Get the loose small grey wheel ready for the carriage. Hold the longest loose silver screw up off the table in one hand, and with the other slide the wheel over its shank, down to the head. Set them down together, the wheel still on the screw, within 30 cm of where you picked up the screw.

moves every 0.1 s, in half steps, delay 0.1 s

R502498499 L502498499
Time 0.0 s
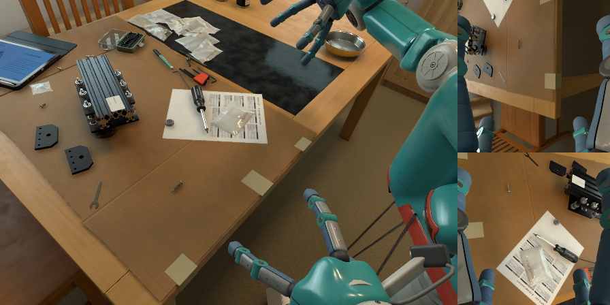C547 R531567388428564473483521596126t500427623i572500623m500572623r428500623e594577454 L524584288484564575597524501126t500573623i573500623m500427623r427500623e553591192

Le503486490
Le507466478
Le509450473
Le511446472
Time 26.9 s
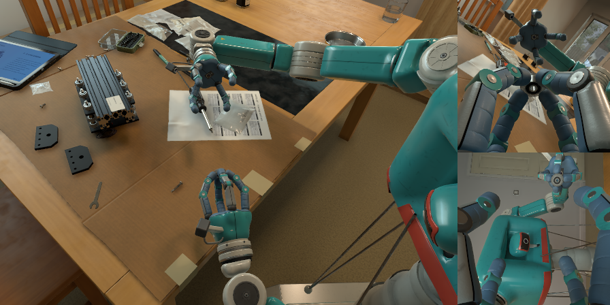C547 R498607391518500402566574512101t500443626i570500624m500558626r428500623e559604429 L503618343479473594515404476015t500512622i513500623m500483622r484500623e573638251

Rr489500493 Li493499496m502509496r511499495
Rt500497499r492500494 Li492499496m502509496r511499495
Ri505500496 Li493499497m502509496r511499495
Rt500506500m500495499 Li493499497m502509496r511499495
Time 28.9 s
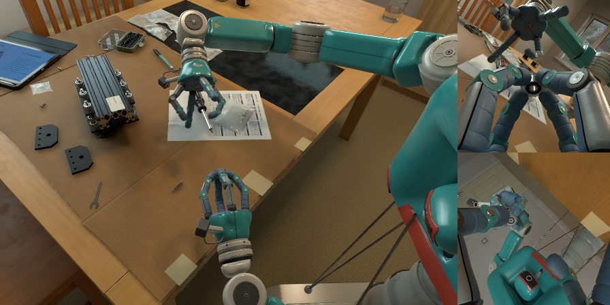C547 R491616379515557419595516528044t500468614i596500609m500526611r404500609e554590431 L503618343479473594515404476015t500512623i512500623m500484622r484500623e573638251

R492508479530518483500t500506499 Lt501494497i492499496m503509496r510499495
R492508479529518485500t500497503m500497499 Lt501494497i492499495m503509495r510499495
R491508480529520485500t500493503m500499500 Lt501494497i492499495m503509495r510499495
R491508480529520487500t500502499 Lt501494497i492499496m503509495r510499495
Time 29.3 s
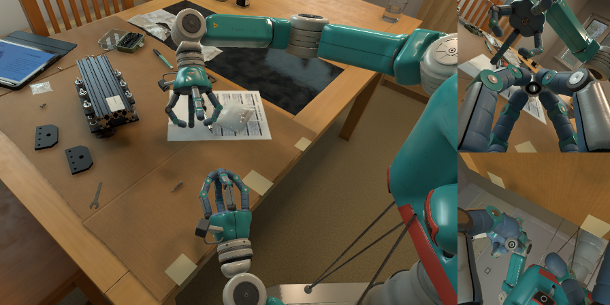C547 R488619375512571431599499516037t500473613i596500609m500523611r404500609e552586429 L503618343479473594515404475015t500512623i512500622m500483622r484500623e573638251

R492508479529520487500m500501500 Lt501494497i493499496m503509496r510499495
R492508479528522490500 Lt501494497i493499496m503509496r510499495
R492508479528524490500 Lt501494497i492499496m503509496r510499495
R492508479528524490500 Lt501494497i492499496m503509496r510499495
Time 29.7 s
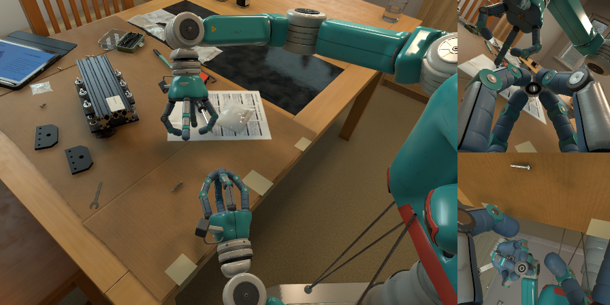C547 R486621371509584446599488499035t500476611i596500609m500524611r404500609e548582426 L503618343479473594515404476015t500512623i512500622m500483622r484500623e573638251

R491508480527524492500 Lt501494497i492499497m503510496r510499495
R491508480528526494500 Lt501494497i492499497m503510496r510499496
R492508479528526494500 Lt501494497i492499497m503510496r510499496
R492508479528526494500 Lt501494497i492499496m503510496r510499496
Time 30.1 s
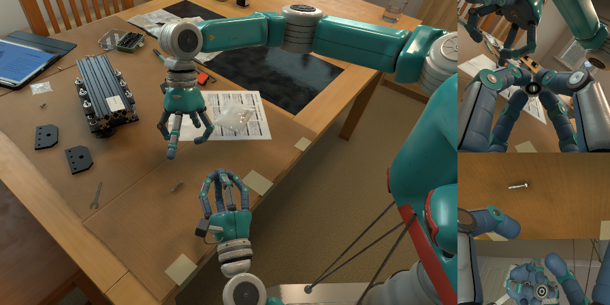C547 R484624368506593463596485478034t500476611i596500609m500524611r404500609e544579421 L503618343479473594515404476015t500512623i512500623m500483622r484500623e573638251

R492510477526526497500 Lt501494497i492499496m503509496r510499495
R491510480527528498500 Lt501494497i492499496m503509496r510499495
R492510479527528498500 Lt501494497i492499496m503509495r510499495
R492510479526526501500 Lt501494497i492499496m503510495r510499495
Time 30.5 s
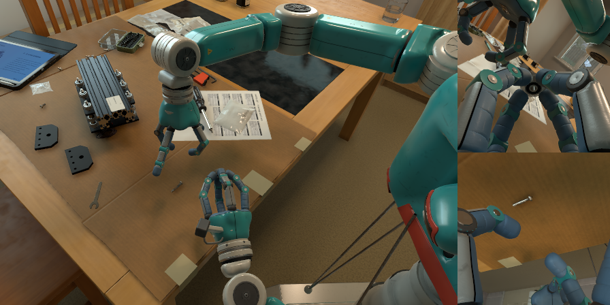C547 R481627364503598482589489456034t500476611i596500609m500524611r404500609e539577413 L503618343479473594515404476015t500512623i512500623m500483622r484500623e573638251

R493514481522524502500 Lt501494497i492499496m503509495r510499495
R494522485518520502500 Lt501494497i492499496m503509496r510499495
R496532489513516501500 Lt501494497i492499496m503509496r510499495
R498540494509510501500 Lt501494497i492499496m503509496r510499495
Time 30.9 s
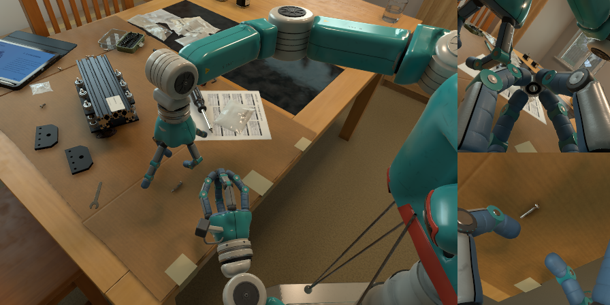C547 R480631360500600497581498441034t500476611i596500609m500524611r404500609e536577407 L503618343479473594515404476015t500512623i512500623m500483622r484500623e573638251

R501542497504504500500 Lt501494497i492499496m503509496r510499495
R502538499 Lt501494497i492499496m504509496r510499495
R502526499500500500500 Lt501494497i492499496m504509496r510499496
R502516499 Lt501494497i492499496m504509496r510499496
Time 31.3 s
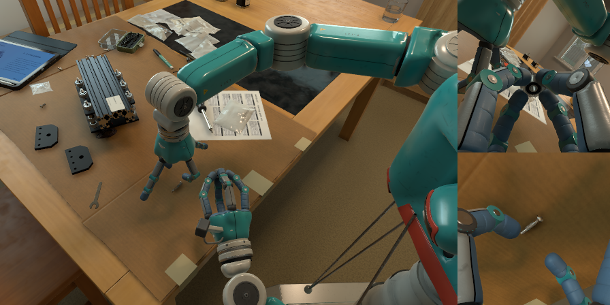C547 R479640360500600500579500439034t500476611i596500609m500524611r404500609e535581405 L503618343479473594515404476015t500512623i512500623m500483622r484500623e573638251

Lt501494497i492499496m504509496r510499496
Lt501494497i492499496m504509496r510499495
Lt501494497i492499496m504509496r510499495
Lt501494497i492499496m504509496r510499495
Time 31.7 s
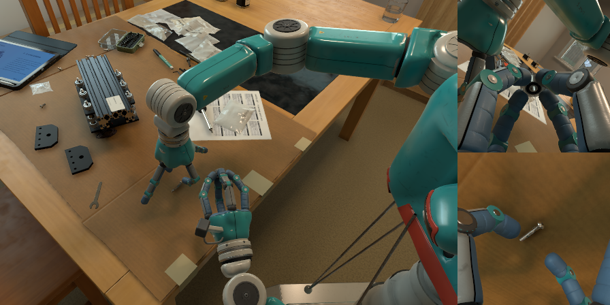C547 R479642360500600500579500438034t500476611i596500609m500524611r404500609e535582405 L503618343479473594515404476015t500512623i512500623m500483622r484500623e573638251

R502500499t500504500m500495500 Lt501494497i492499496m504509496r510499495
R503508497500502500500 Lt501494497i492499496m504509496r510499495
R505516496500504500500t500504500 Lt501494497i492499496m504509496r510499495
R503520497500504500500t500504500m500495500 Lt501494497i492499496m504509496r510499495
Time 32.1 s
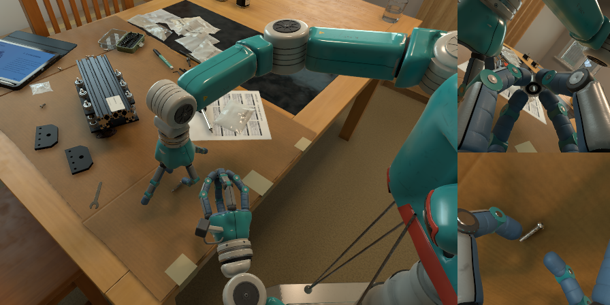C547 R480644359500600500578500438028t500479611i596500609m500520611r404500609e535583405 L503618343479473594515404476015t500512623i512500623m500483622r484500623e573638251

R503522497t500504500 Lt501494497i492499496m504509496r510499495
R504516499t500499500m500499500 Lt501494497i492499496m504509496r510499495
R503508501t500502498i499500500m500496498r501500501 Lt501494497i492499496m504509496r510499495
Rt500500499i501500499m500499500r500500499 Lt501494497i492499496m504509496r510499495
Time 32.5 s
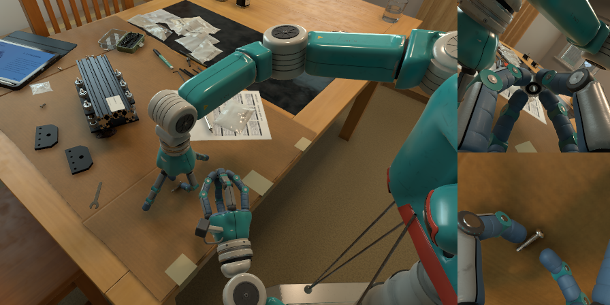C547 R480648359501600500577500437022t500482611i596500609m500517611r404500609e536585404 L503618343479473594515404476015t500512623i512500623m500483622r484500623e573638251

Rt500503498i499500500m500496498r501500501 Lt501494497i492499496m504509496r510499495
Rt500503499i498500501m500496498r504500503 Lt501494497i492499496m504509496r510499495
Rt500503499i496500503m500496498r505500504 Lt501494497i492499496m504509496r510499496
R502498499t500500502i501500500m500502502r502500502 Lt501494497i492499496m504509496r510499496
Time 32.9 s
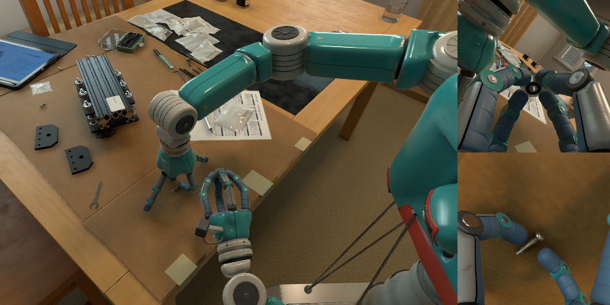C547 R480648359500600500577500437015t500484609i591500613m500513609r407500611e536585404 L503618343479473594515404476015t500512623i512500623m500483622r484500623e573638251

R502502499t500499502i504500496r496500496 Lt501494497i492499496m504509496r510499495
R502506499 Lt501494497i492499496m504509496r510499495
R500506500i506500495 Lt501494497i492499496m504509496r510499495
R500504500m500501500 Lt501494497i492499496m504509496r510499495
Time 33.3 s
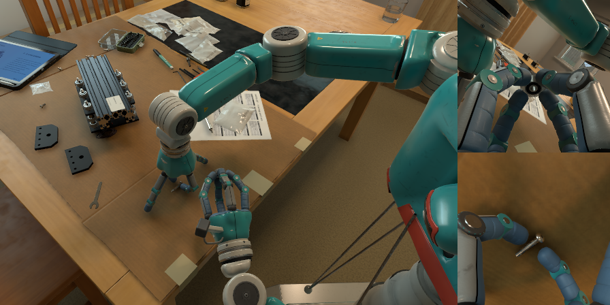C547 R480650359500600500577500437018t500484611i592500611m500515611r406500610e536586404 L503618343479473594515404476015t500512623i512500623m500483622r484500623e573638251

R502504499 Lt501494497i492499496m504509496r510499495
R503504501 Lt501494497i492499496m504509496r510499495
Lt501494497i492499496m504509496r510499495
Lt501494497i492499496m504509496r510499495
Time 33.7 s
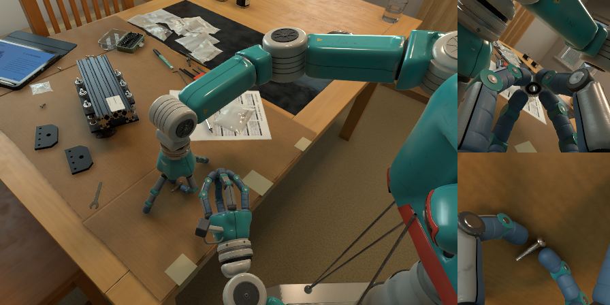C547 R480650359500600500577500437018t500484611i596500608m500516611r404500608e536586404 L503618343479473594515404475015t500512623i512500623m500483622r484500623e573638251

Lt501494497i492499496m504509496r510499495
Lt501494497i492499496m504509496r510499495
Lt501494497i492499496m504509496r510499495
Lt501494497i492499496m504509496r510499495
Rt500504501m500496501 Lt501494497i492499496m504509496r510499495
Lt501494497i492499496m504509496r510499495
Rt500504500m500495500 Lt501494497i492499496m504509496r510499495
Rt500504500m500495500 Lt501494497i492499496m504509496r510499495
R502500499t500505500m500495500 Lt501494497i492499496m504509496r510499495
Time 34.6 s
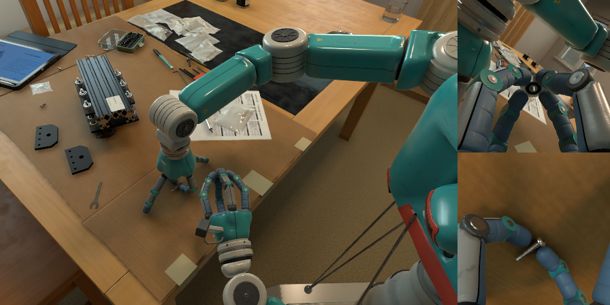C547 R480650359500600500577500437010t500488611i596500608m500512611r404500608e536586404 L503618343479473594515404475015t500512623i512500623m500483622r484500623e573638251

Rm500496500 Lt501494497i492499496m504509496r510499495
Rt500504501m500496501 Lt501494497i492499496m504509496r510499495
Rt500501500 Lt501494497i492499496m504509496r510499495
R503500501t500501499i499500501m500497498r500500501 Lt501494497i492499496m504509496r510499495
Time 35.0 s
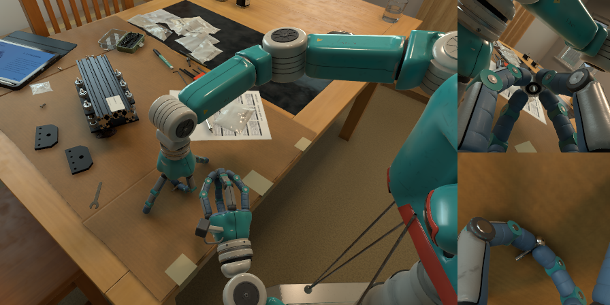C547 R480650359500600500577500437001t500493611i596500608m500508611r404500608e536586403 L503618343479473594515404475015t500512623i512500623m500483622r484500623e573638251

Rt500503497i496500503m500495496r502500502 Lt501494497i492499496m504509496r510499495
Ri494500505m500496496r505500504 Lt501494497i492499496m504509496r510498495
Rt500504498m500495497r505500504 Lt501494497i492499496m504509496r510498495
Ri495500504r505500504 Lt501494497i492499496m504509496r510498495
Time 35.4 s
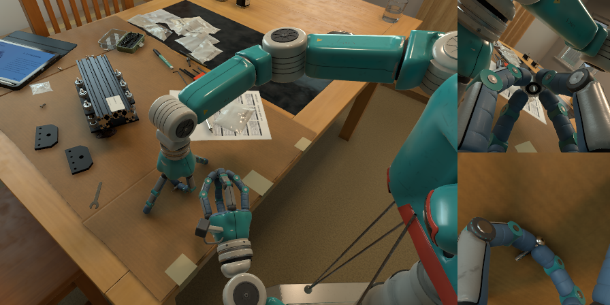C547 R480651359500600500577500437000t500493610i594500611m500507610r407500611e536586403 L503618343479473594515404476015t500512623i512500623m500483622r484500623e573638251

R502498499i495500504r505500504 Lt501494497i492499496m504509496r510498495
Lt501494497i492499496m504509496r510498495
Rt500504497i495500504m500493496r505500504 Lt501492496i490499495m504511495r512498494
Rt500507495i495500504m500489492r505500504 Lt501492495i489499494m504512494r513498493
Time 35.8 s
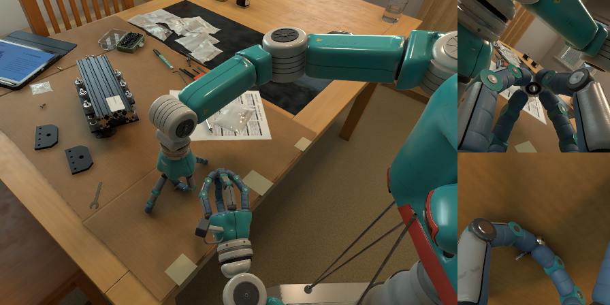C547 R480650359500600500577500437000t500494611i592500612m500507611r408500612e536586403 L503618343479473594515404476015t500512623i512500623m500483622r484500622e573638251

Rt500508494m500488491 Lt501492495i489499494m504512494r514498493
R502496499t500507495i494500504m500491493r505500504 Lt501492496i489499494m504512494r513498493
R502492499t500503498m500495497r505500504 Lt501492496i489499494m504513494r513498493
R502482499i497500502m500496497r504500503 Lt501492496i489499494m504513494r513498493
